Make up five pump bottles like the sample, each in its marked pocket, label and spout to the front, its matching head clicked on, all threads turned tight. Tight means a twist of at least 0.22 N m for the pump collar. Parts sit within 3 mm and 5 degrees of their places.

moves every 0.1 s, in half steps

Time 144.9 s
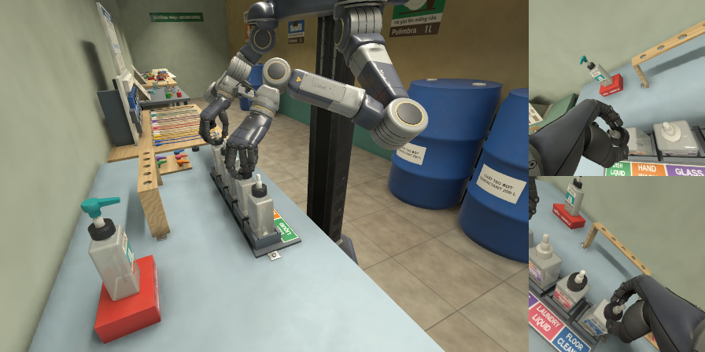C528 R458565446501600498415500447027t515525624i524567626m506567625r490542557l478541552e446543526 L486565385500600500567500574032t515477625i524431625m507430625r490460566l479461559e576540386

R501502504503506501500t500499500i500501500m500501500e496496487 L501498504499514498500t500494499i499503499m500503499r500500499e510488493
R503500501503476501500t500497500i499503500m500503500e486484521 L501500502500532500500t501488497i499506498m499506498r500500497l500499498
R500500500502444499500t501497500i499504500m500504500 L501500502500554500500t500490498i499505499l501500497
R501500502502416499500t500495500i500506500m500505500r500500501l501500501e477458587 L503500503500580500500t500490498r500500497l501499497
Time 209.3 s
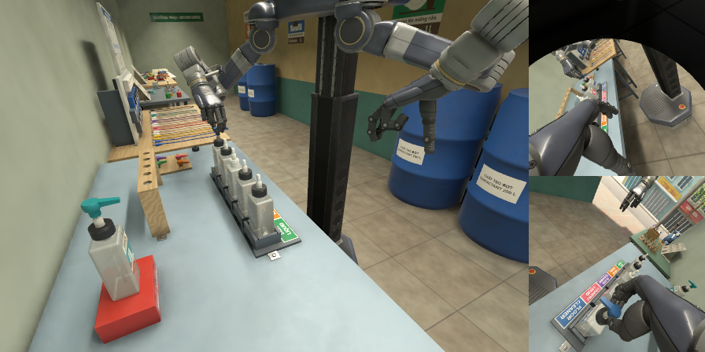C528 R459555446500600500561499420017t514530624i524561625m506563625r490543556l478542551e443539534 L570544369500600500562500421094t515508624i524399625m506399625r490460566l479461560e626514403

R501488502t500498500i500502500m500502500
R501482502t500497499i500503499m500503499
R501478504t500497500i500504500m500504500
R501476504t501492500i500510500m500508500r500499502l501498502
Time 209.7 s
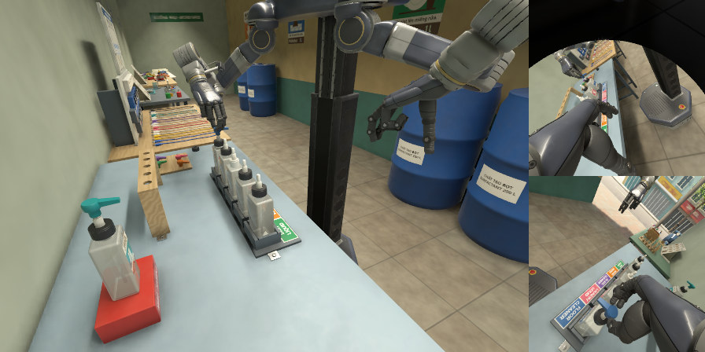C528 R459552446500600500561500421025t514527623i524565625m506567624r490543556l478542551e441536533 L570544369501600500562500421094t515508624i524399625m506399625r490460566l479461560e626514403

R501478504t501493501r500498506l500499503
R501484502r500499504l501498506
R501490502m500502500r500499503l500499503
Ri499501500r500500502l501498503
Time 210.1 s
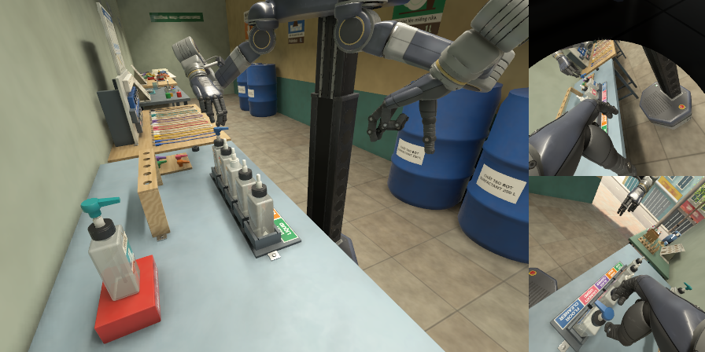C528 R459549446500600500561500421039t515520624i524573625m506573625r490541561l479540556e440535532 L570544369501600500562500421094t515508624i524399625m506399625r490460566l479461560e626514403

Rl501499503
Rr500500502
Rr500500502
R499500503r500500502
R495500510500502500500r500500502l500500501
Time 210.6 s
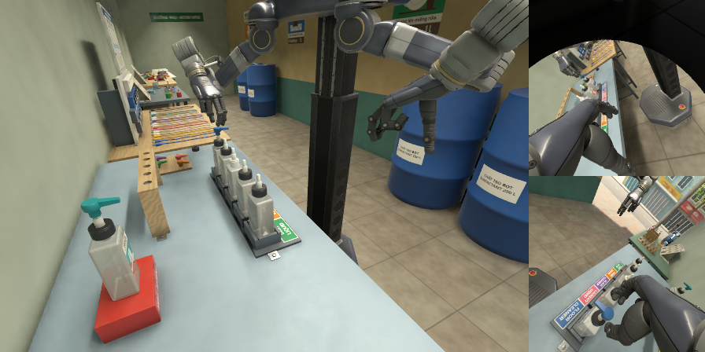C528 R459549446500600500561500421040t515519624i523574625m506574625r490541564l479539559e440535532 L570544369501600500562500421094t515508624i524399625m506399625r490460566l479461560e626514403

R488498523500504500500
R476500543500508500500t500499500i500501500m500501500r500499501
R463510568500512500500
R453526584500516500500i500501500m500502500e547526578
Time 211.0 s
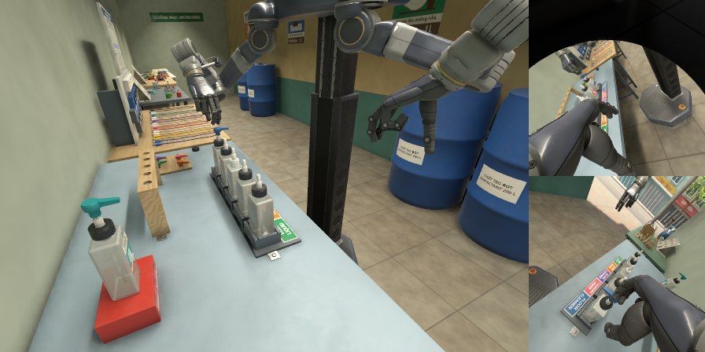C528 R454549455500600500556500417041t515519624i523575625m506575625r490540566l479539560e444537540 L570544369500600500562500421094t515508624i524399625m506399625r490460566l479461560e626514403

R447542592500518500500t500499500e562530579
R446552594500518500500t500498500i500501500e574534571
R447556592500516500500e577532558
R447558592503516501500i500502500m500501500e573526546
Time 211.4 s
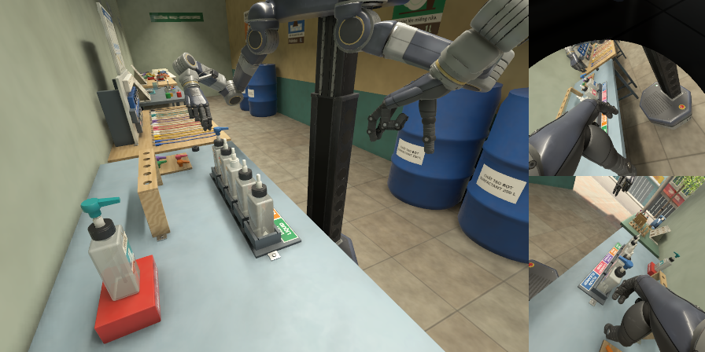C528 R441562477500600499543499410044t514517624i523576625m506576625r490540566l479539560e459545556 L570544369500600500562500421094t515508624i524399625m506399625r490460566l479461560e626514403

R447558592503516501500e568520537
R447556592500516500500t501498500i500502500m500502500e559514530
R447556592500518500500e551510524
R447558592502518499500e541506519
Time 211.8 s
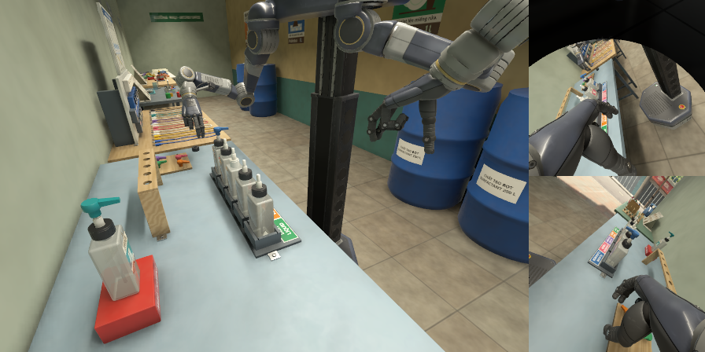C528 R429574497500600499531499405048t515516624i523578625m506578625r490540566l479539560e473549563 L570544369501600500562500421094t515508624i524399625m506399625r490460566l479461560e626514403

R447558592503518501500t500499500e530502516
R446556590501516502500e521498514
R449552585501516502500e512496513
R459544571501514502500
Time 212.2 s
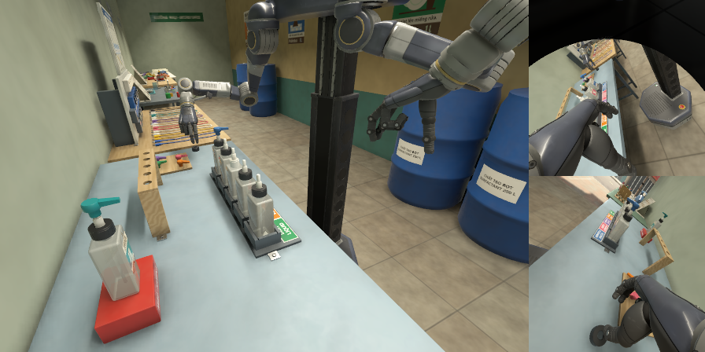C528 R417587515500600500519500402048t515515624i523578625m506578625r490540566l479539560e478548566 L570544369501600500562500421094t515508624i524399625m506399625r490460566l479461560e626514403

R472530553502510499500
R484516530
R493506511501502502500
hold
